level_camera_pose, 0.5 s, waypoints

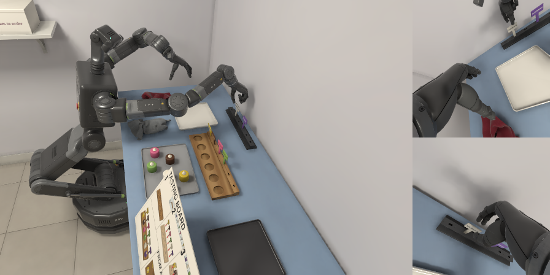R 239 821 1278, 0 100 0, 97 0 26, 26, tips 15 26 125, 24 67 125, 6 67 126, -10 40 66, -21 39 59. L -95 748 1380, 0 100 0, -92 0 -40, 96, tips 15 12 123, 21 -106 124, 4 -106 125, -13 -107 122, -28 -104 102. Base. Camera 1770, 5 66 75, 100 -7 0
R560705569500600500597500526026t500500500i500500500m500500500r500500500l500500500 L476687595500600500408500460096t500500500i500500500m500500500r500500500l500500500 B500500500

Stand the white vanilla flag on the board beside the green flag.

R560714569500600500597500526026m500501500
